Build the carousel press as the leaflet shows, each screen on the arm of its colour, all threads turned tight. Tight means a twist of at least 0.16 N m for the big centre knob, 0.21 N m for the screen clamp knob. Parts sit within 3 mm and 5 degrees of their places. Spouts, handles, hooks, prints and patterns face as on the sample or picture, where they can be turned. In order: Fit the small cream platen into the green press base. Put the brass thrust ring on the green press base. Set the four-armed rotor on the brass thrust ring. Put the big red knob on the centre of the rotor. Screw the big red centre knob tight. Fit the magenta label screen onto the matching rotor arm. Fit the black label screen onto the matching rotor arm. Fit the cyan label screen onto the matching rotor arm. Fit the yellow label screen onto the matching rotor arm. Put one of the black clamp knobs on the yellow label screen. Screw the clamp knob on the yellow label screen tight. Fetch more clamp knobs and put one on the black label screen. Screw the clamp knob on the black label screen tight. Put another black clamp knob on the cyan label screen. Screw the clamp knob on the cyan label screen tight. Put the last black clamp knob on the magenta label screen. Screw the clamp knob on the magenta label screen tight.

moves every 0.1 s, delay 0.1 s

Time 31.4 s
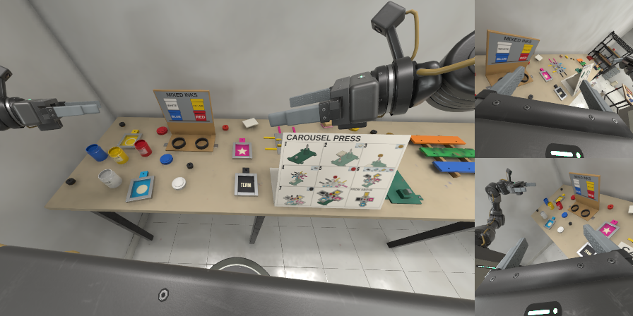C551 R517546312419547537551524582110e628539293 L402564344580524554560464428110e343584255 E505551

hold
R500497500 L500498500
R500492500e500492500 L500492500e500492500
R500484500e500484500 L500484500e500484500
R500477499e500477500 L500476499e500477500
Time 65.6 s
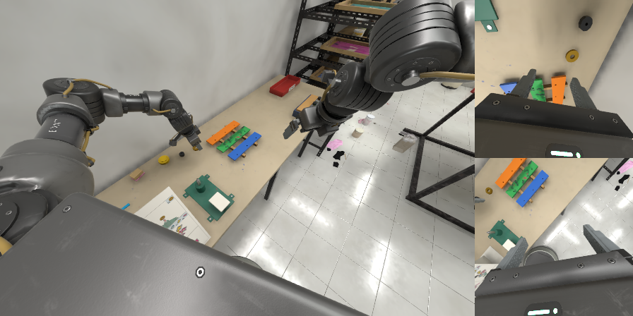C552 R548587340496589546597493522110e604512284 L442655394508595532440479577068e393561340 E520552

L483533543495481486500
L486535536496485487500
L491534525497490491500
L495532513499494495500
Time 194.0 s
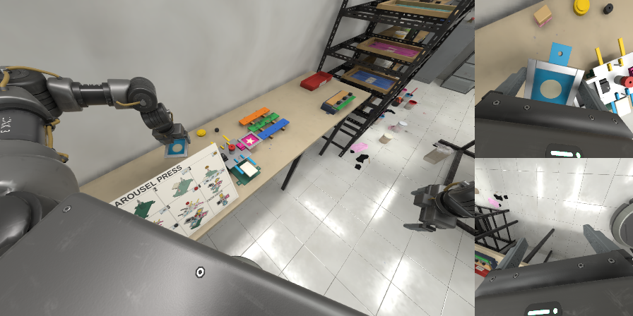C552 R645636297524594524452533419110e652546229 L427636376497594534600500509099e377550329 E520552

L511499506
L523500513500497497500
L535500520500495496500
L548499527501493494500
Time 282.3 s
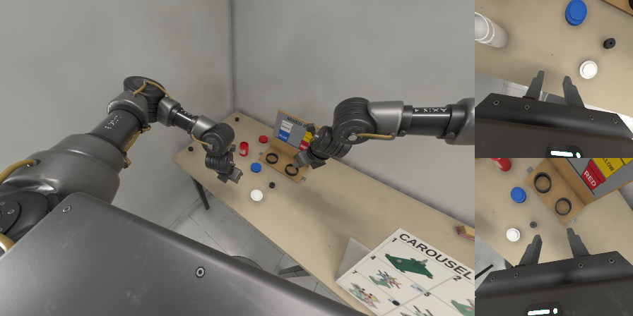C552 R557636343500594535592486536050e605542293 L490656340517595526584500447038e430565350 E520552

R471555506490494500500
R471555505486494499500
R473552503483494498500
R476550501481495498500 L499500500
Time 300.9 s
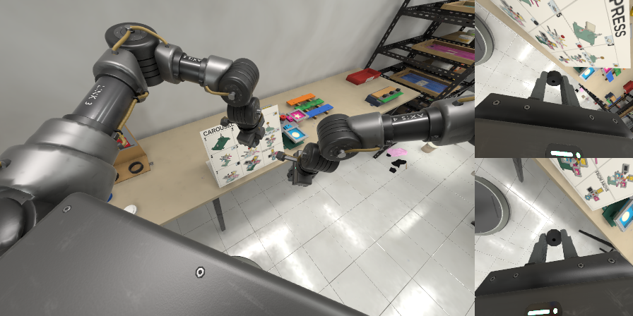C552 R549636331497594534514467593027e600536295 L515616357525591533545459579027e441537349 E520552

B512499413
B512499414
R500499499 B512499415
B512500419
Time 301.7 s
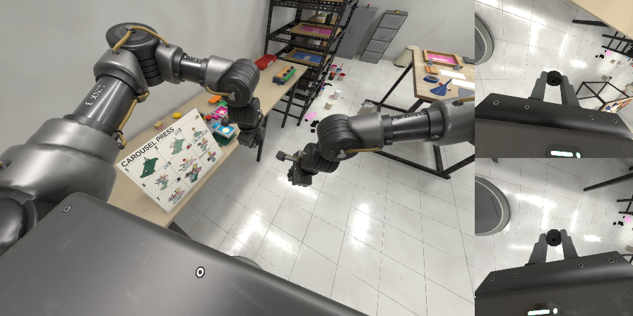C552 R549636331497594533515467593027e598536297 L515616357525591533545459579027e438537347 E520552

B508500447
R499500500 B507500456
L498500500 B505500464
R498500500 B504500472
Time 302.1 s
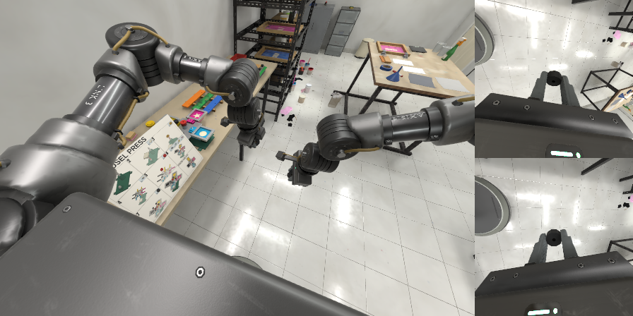C552 R549636331497594534515467593027e599536295 L514616357525591533545459579027e441537349 E520552

B503500482
R498499500500499500500 L498499500 B502500492
L498499500500499500500 B503500501
B509500512
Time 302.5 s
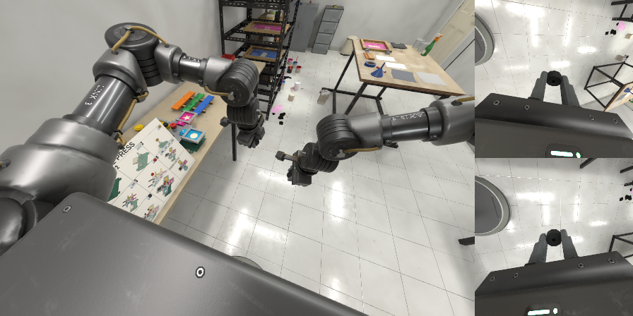C552 R549636332497594534514467593027e600536295 L514616358525591533545459579027e440537350 E520552

B517501523
R499501502 L499502503 B526501532
R499502504 B535501539
R499502504 L499502504 B542502547
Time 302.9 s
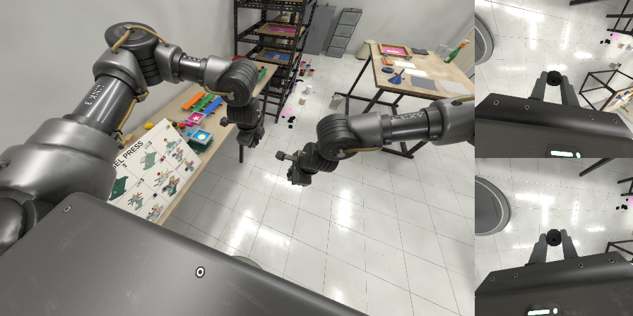C551 R549636332497594534514467593027e600536296 L514616358525591533545459579027e441537350 E520552

B548502558
L499500501 B554503566
B559504572
R498500502 L497501502 B561504577
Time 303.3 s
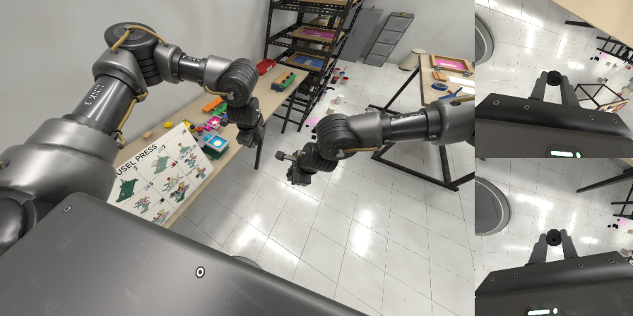C551 R548636332497594534514467593027e599536296 L514616358525591533545459579027e440537350 E520552

B563505578
B564505580
B565505581
B562505577
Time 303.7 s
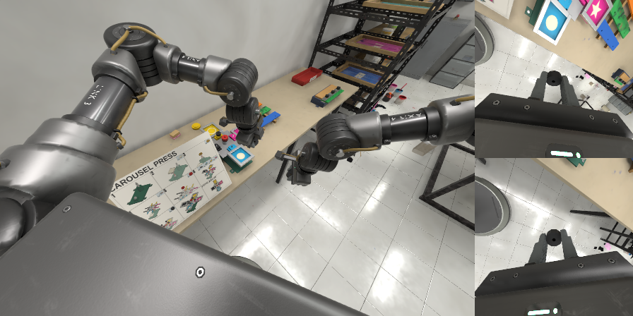C552 R548636332497594533514467593027e600536289 L513616358525591533545459580027e442537347 E520552

B559505574
B555504568
L499499498 B551503561
B543503552
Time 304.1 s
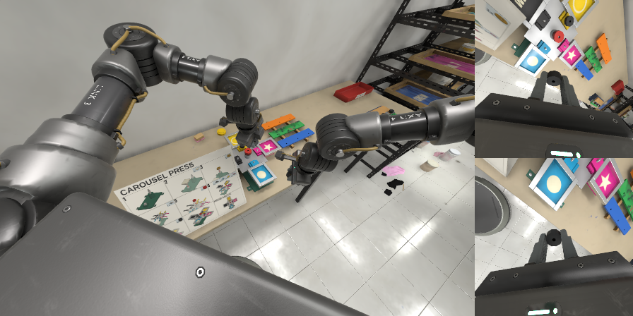C552 R548637332497594533514468594027e600536290 L513617357525591533545459580027e442537347 E520552

B537502545
L500498497 B529502534
R500499497 B520501522
L501498497 B512501512
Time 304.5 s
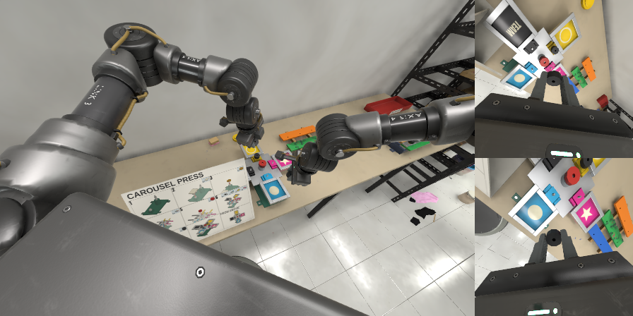C552 R548637331497594533514468594027e600536294 L514617357525591532545459580027e441537348 E520552

R502499496 L502498496
R502498496501500500500
hold
hold
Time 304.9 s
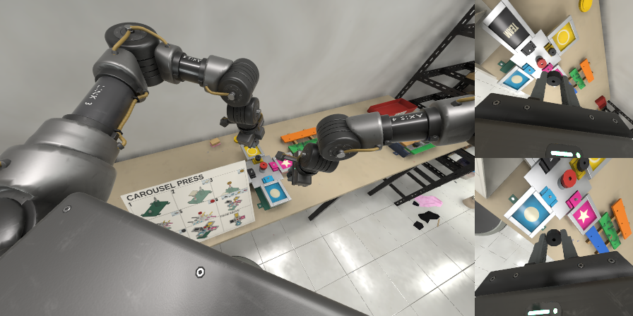C552 R549636332497594534514467593027e599536296 L514616358525591533545459580027e440537350 E520552

hold
hold
hold
hold
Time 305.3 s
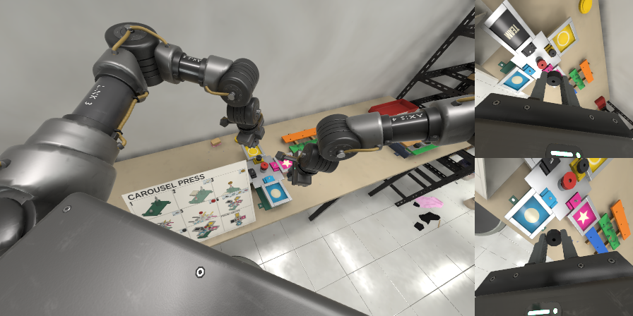C552 R549636331497594534514467593027e600536295 L514616357525591533545459580027e441537349 E520552

hold
hold
L499507501497501499500
L499516503492501499500
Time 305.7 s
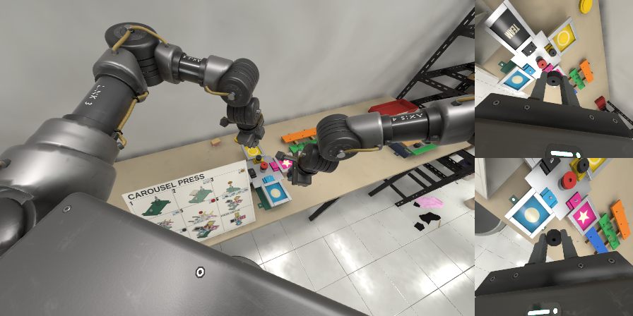C552 R549636332497594534514467593027e600536295 L514617358525591532545460580027e440538350 E520552

L498529505485502498500
L497539507480503497500
L496548507476504497500
L497549505476503497500
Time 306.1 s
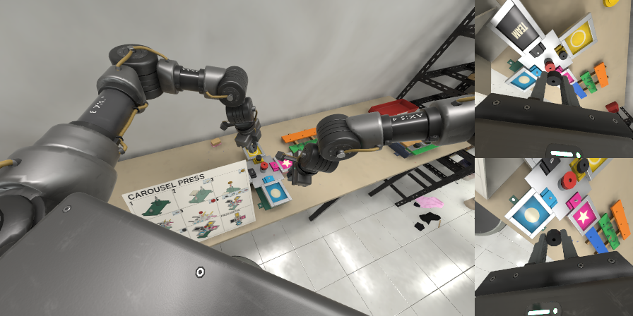C552 R549636332497594534514467593027e600536295 L513629359528595510547477585027e436547351 E520552

L499546500480503498500
L502541493486502498500e507527498
L504534486493501499500
L505527483
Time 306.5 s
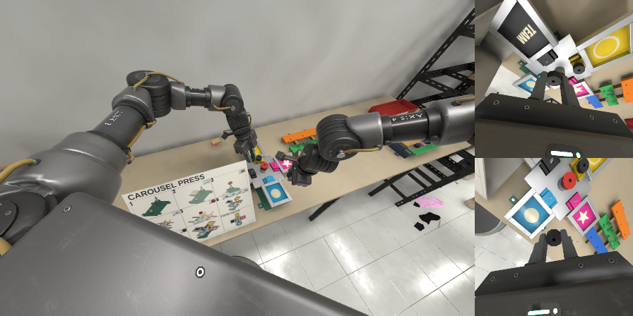C552 R549637331497594534514467593027e600536295 L513648358531594485550498587027e436561350 E520552

L503520484499500500500
L502514489
L501508494500500500500
hold
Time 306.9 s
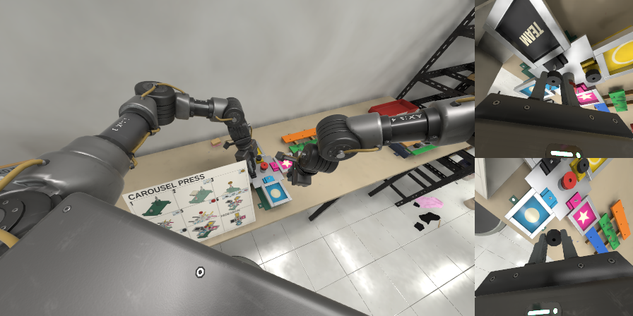C552 R549637331497594534514467593027e600536295 L515656353531594483550499587027e438568350 E520552

hold
L500499500
hold
hold
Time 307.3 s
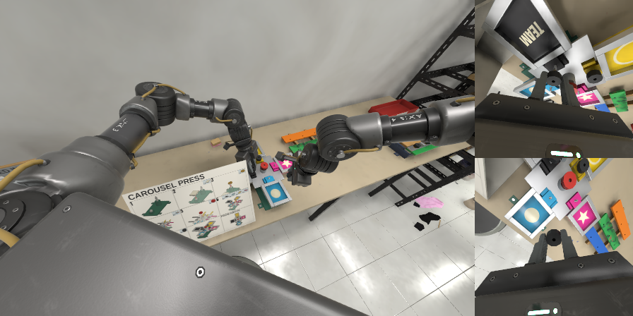C552 R549637332497594534514467593027e600536295 L515656353531594484550499587027e438568350 E520552

hold
L500501500
L500502500500501500500
L500504500
L500505500500501501500
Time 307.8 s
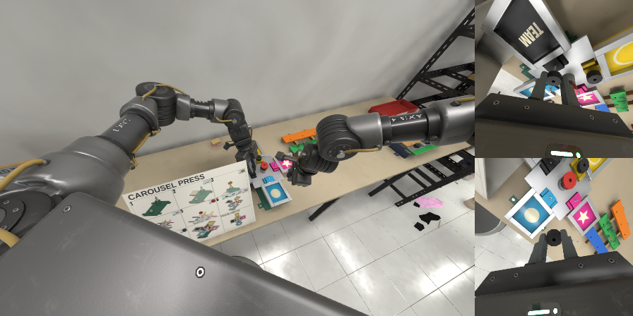C552 R549637331497594534514467593027e600536295 L515656353531594483550499586027e438568350 E520552

L500506500
L500506501
L500504501
L500502500
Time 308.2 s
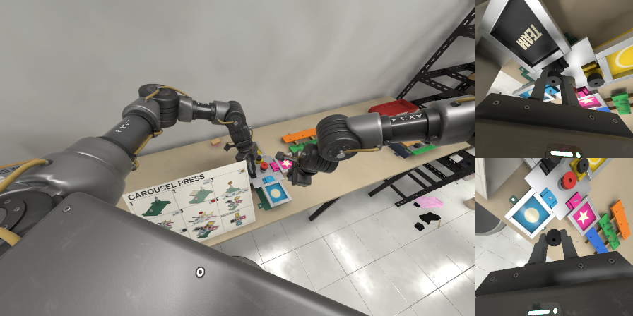C552 R549637331497594534514467593027e600536295 L515659353529594483551500586027e439570349 E520552

hold
hold
L500500500
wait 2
L500502500
L500503500
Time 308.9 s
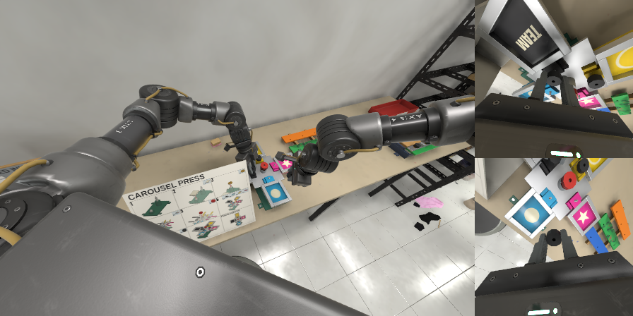C552 R549637332497594534514467593027e600536295 L515659353530594483551500586027e440570349 E520552

L500503500
L501502500
hold
hold
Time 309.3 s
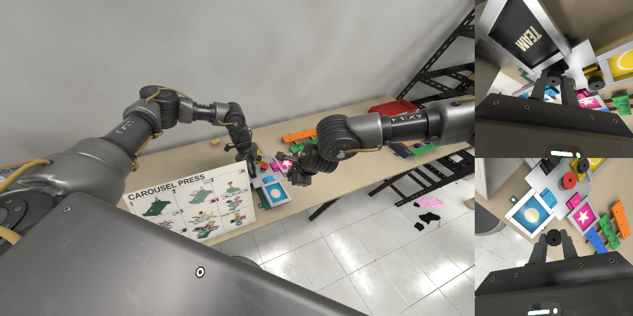C552 R549637332497594534514467593027e600536295 L515660353530594483551500586027e440571349 E520552

hold
L501501500500500500511
L500500500500500501500
L500501500503500505500
L500501500507500511500
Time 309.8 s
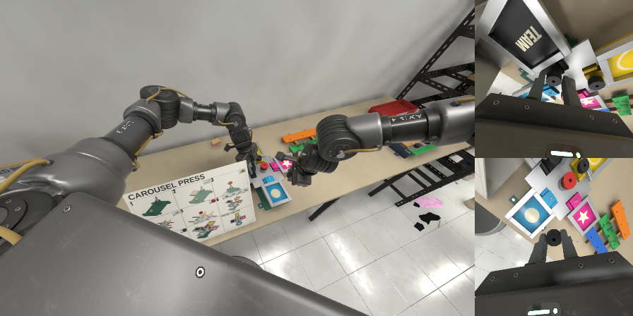C552 R549637331497594534514467593027e600536295 L515660353529594483551500586038e440571349 E520552

L500501500510501517500
L500501500512501521500
L500500500510501517500
L500500500506500510462
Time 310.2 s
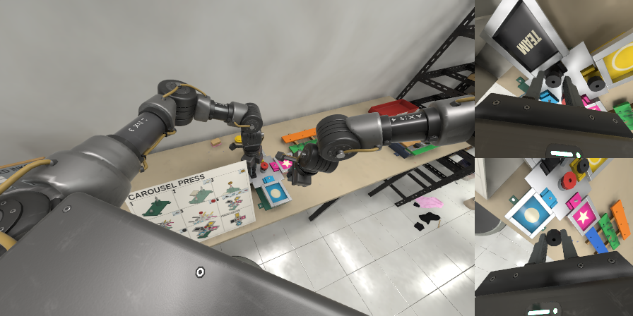C552 R549637332497594534514467593027e599536295 L514661353504600498552500585038e457566348 E520552

L498500501503500504500
hold
hold
hold
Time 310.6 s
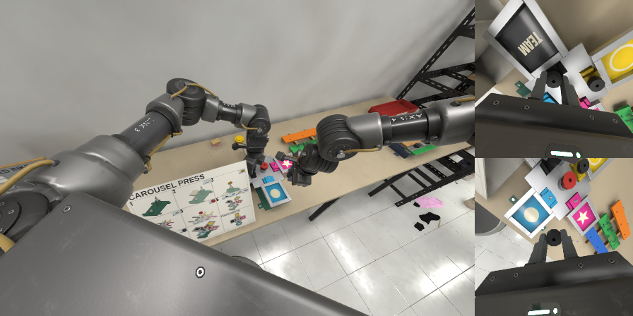C552 R549637331497594534514467593027e600536295 L515661354501600500552500585027e460565347 E520552

hold
L500500499500502500500
L500500499500512500500
L500500499500525500500e504490500
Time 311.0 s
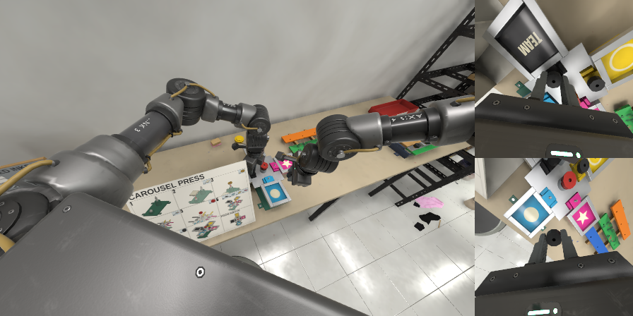C552 R549637331497594534514467593027e600536295 L514661354500600500554500584027e459565347 E520552

L500500499500540500500
L500501499500550501500
L500501499500556501500
L500501499500557500500
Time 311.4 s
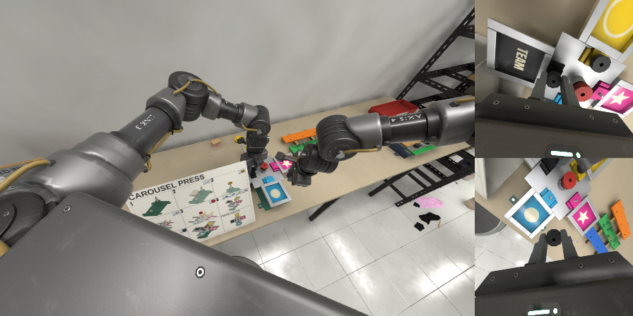C552 R549637332497594534514467593027e600536295 L514661354500600500591500541027e461561347 E520552

L500501499500558500500
L500501500500557500500e509485498
L499501500500558501500
L499501499500556501500
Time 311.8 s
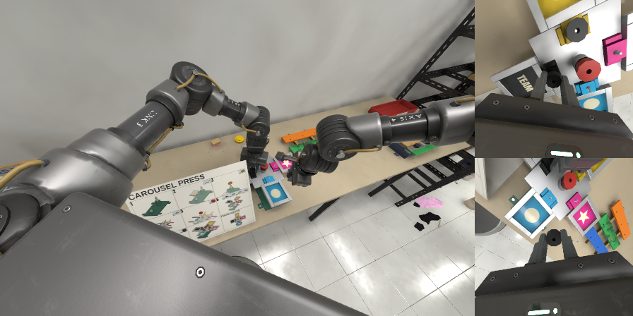C552 R549636331497594534514467593027e600536295 L515661354500600500588499453027e465554347 E520552

Re500501500 L499501499500557500500e503496499
L499501500500557500500e499503500
L499502500500556500500e500503501
L499502500500557500500e502500500
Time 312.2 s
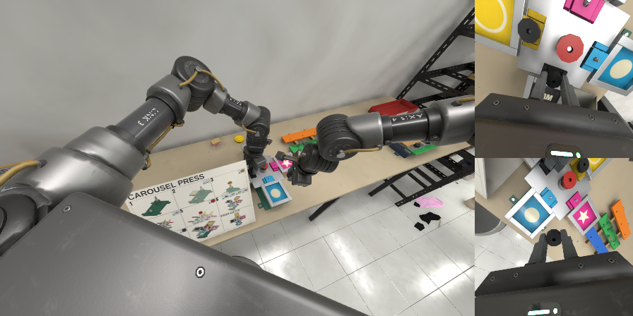C552 R549636331497594534514467593027e600536295 L514661353500600500537500407027e466553346 E520552

L499502500501557500500e500501500
Re500500500 L499502500500557501500e499504500
Re500499500 L499502500500557501500e500502500
L499502500500555500500e499503501
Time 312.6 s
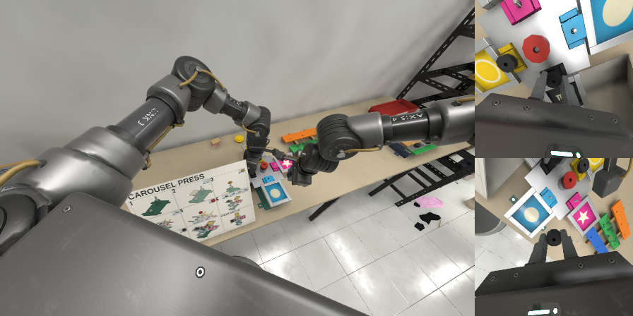C552 R549636332497594534514467593027e600536295 L514661353500600500460500408027e466553346 E520552

L499502500500547500500
L499502500500536500500
L499502500500520500500
L499502500500508501500
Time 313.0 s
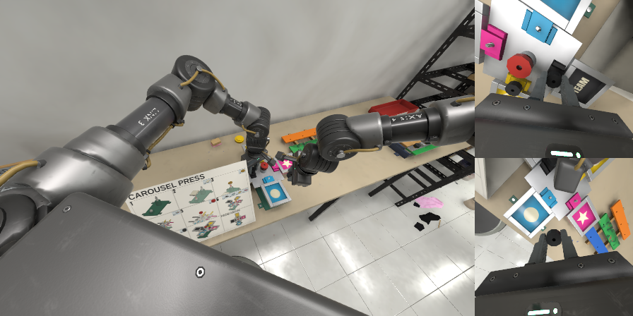C552 R549636332497594534514467593027e600536295 L514661353501600500414500449027e467552346 E520552

hold
hold
L500501500500488500511
L500500500500474500500
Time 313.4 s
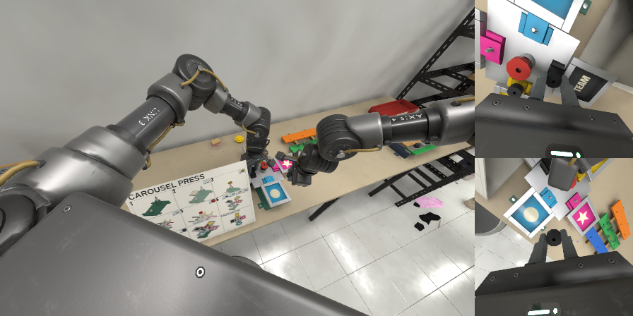C552 R549636332497594534514467593027e600536295 L514661353500600500414500449027e467552346 E520552

L500500501500460500500
L500499501500450500500
L500500500500446500500
L500500500500445500500
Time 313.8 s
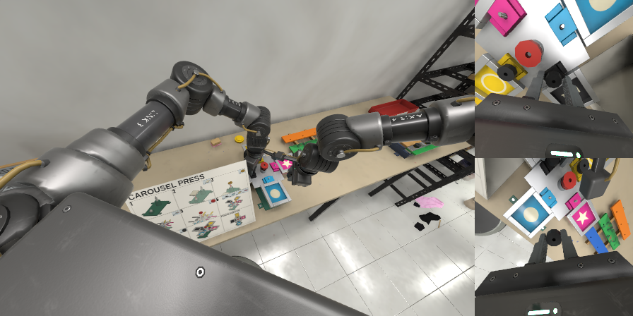C552 R549636331497594534514467593027e600536295 L514661353500600500465500406038e464557347 E520552

L500500500500444500500
L500500500500444500500
L500500500500445500500
L500500500500444500500
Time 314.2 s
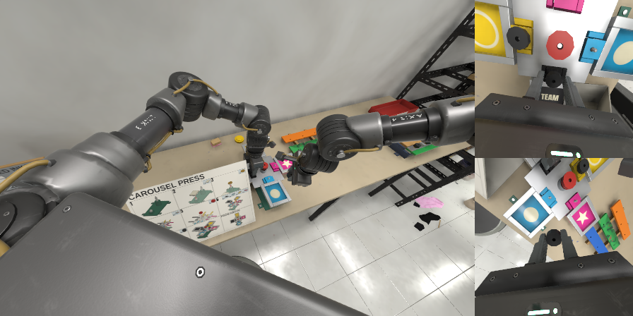C552 R549636331497594534514467593027e600536295 L515661353500600500542499409038e461563347 E520552

L500500500500445500500
L500500499500445500500
L500500500500444501500e499505499
L500500500500444501500e500501499
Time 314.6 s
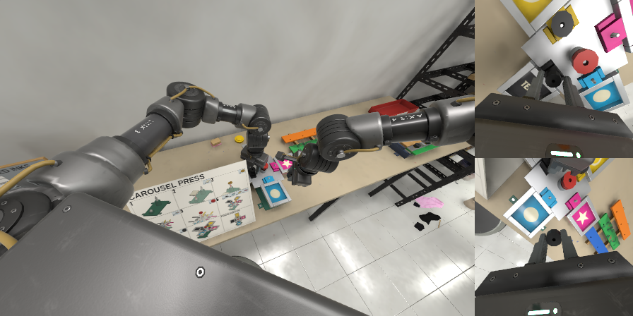C552 R549636331497594534514467593027e600536295 L515661353500600500590499456038e459567347 E520552

L501499500500445500500e500499500
L500500499500444500500e499500500
L500500500500444500500e500500500
L500500500500444500500e501500500
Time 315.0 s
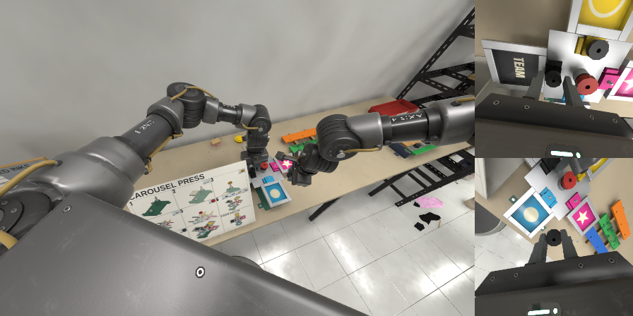C552 R549636332497594534514467593027e600536295 L514661353500600500591500541038e459568347 E520552

L500500500500445500500e500500500
L500500500500447500500e500500500
L500499500500455500500
L500500499500465500462e500501500
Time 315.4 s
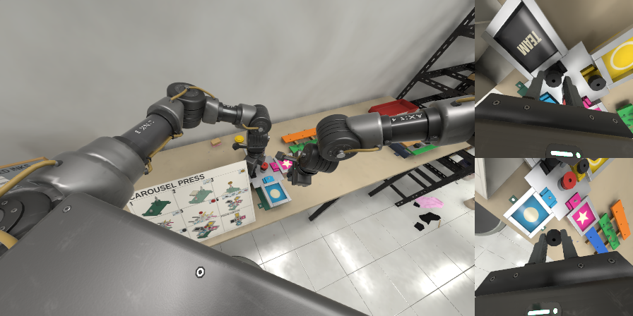C552 R549637331497594534514467593027e600536295 L514661353500600500541500591038e459568347 E520552

L500500499500480500500
hold
L500499500500499500500
hold
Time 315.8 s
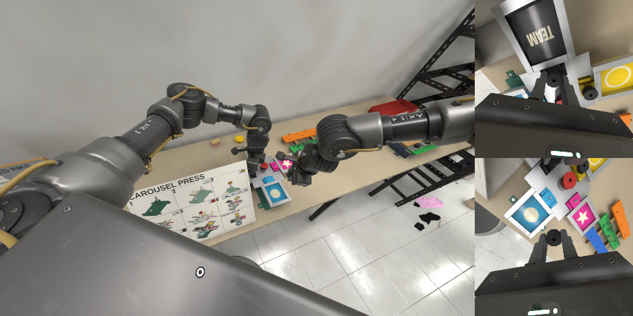C552 R549636331497594534514467593027e600536295 L514661353500600500524500597027e459568347 E520552

hold
L500500500500502500500
L500500500500513500500
L500500500500526500500
L500500500500540500500
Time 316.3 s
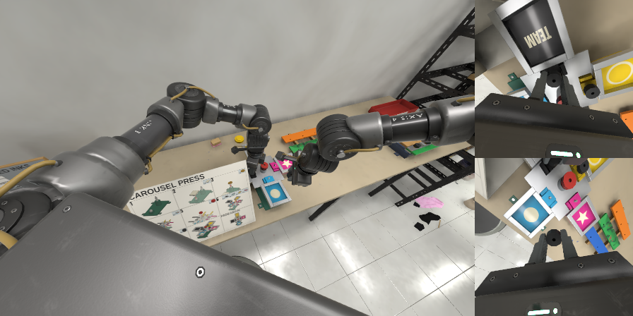C552 R549636332497594534514467593027e600536295 L515661353500600500541500591027e460567347 E520552

L500500500500551500500
L500500500500557500500e505483500
L500500500500558500500
L500500500500558500500
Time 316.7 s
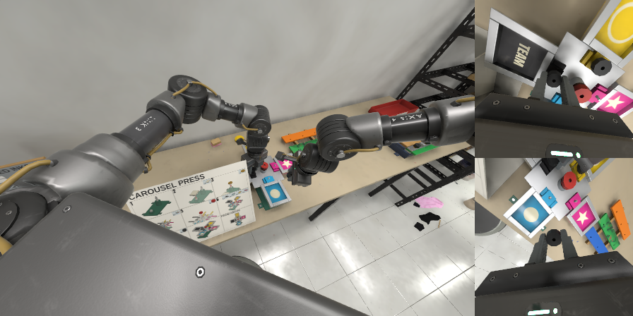C552 R549637332497594534514467593027e600536295 L515661353500600500592500539027e462562347 E520552

L500500500500558500500
L501500500500558500500
L501500500500558500500
L501500500500558500500e511483498
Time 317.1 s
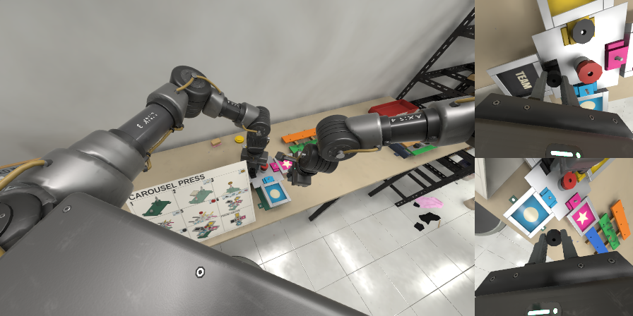C552 R549637332497594534514467593027e600536295 L515661353500600500591500459027e465557347 E520552

L501500500500558500500e508488498
L501500500500558500500
L501500500500558500500e502498500
Re500500500 L501500500500559500500e499502500
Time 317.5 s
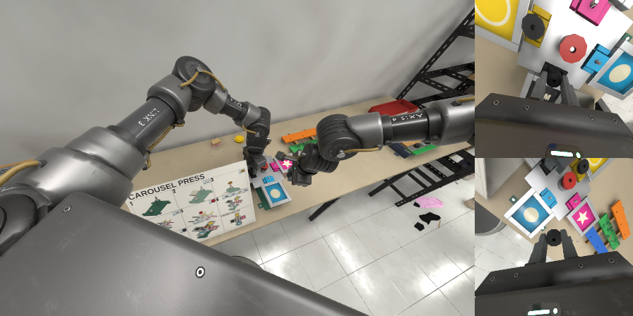C552 R549636332497594534514467593027e600536295 L514661353500600500532500405027e467552346 E520552

Re500499500 L501500500500557500500e498502501
Re500498500 L501500500500557500500e499501500
L501500500500558500500e501499500
L501500500500559500500e501499500
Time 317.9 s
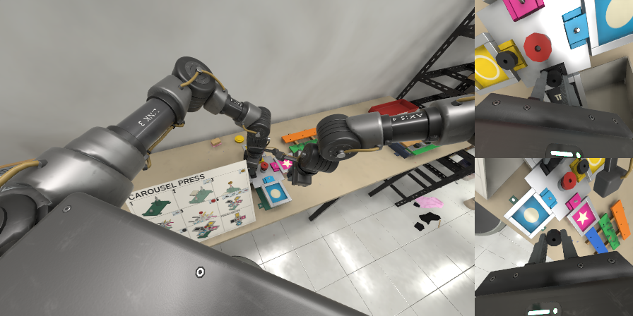C552 R549636332497594534514467593027e600535295 L515661353500600500454500411027e467553346 E520552

L501500500500557500500
L500500500500547500500
L500500500500537500500
L500500499500521500500
